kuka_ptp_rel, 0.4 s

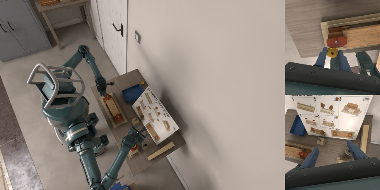R joints 113 99 -94 129 -87 68 10, 398 -353 1100, 57 24 -79, 38 -92 -1, 82. L joints 87 41 -99 131 -100 84 70, 316 121 927, 2 1 -100, -36 -93 -2, 31. Torso joints 415. Base. Camera 172 -546 2189, 31 35 -88, 86 -50 10

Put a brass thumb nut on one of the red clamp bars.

R: PTP_REL {A1 -0.01, A2 0.00, A3 -0.03, A4 -0.05, A5 0.01, A6 -0.03, A7 -0.05}
L: PTP_REL {A1 -0.15, A2 -0.77, A3 0.07, A4 -0.63, A5 -0.01, A6 0.01, A7 0.15}
L: GRIP(0.3)
